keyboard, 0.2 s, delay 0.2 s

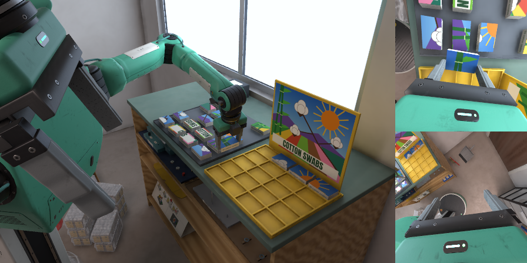R -95 153 224, 37 92 14, 15 8 -98, 110. L 87 599 916, -2 97 25, 90 -8 42, 74. Base. Camera 673, -2 51 86, 100 5 0

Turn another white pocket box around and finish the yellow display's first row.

L> d32 r1 i1 e20 x2
